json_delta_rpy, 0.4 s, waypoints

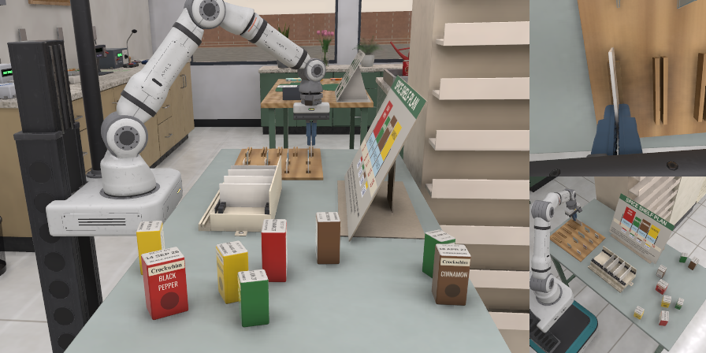R 581 237 45, 0 -1 -100, -100 4 0, 2. Base. Camera 509 -1327 418, -5 95 -30, 100 4 -2

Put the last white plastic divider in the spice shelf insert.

{"arm": {"position": {"x": -7.3, "y": -14.3, "z": 39.9}, "rotation": {"roll": 0.0, "pitch": 0.0, "yaw": 3.9}, "grip": 0.00}}
